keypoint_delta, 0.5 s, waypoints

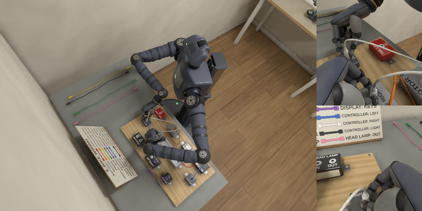R 92 1386 566, 5 83 -56, -100 0 -8, 0, tips 14 37 124, 16 58 125, 7 44 67, -10 40 60, -21 38 55. L 170 1377 450, 53 82 22, 39 -1 -92, 0, tips 15 -36 124, 17 -57 126, 6 -45 62, -10 -43 56, -20 -38 54. Base. Camera 1448, 11 89 44, 99 -12 0

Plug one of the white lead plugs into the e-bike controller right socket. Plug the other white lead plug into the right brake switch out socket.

R500518499501501502501501502t504526489i506472487m500500500r500500500l500501500 L500517499503500497499500505t504474489i504527487m500501501r499500500l501500500 B500500500
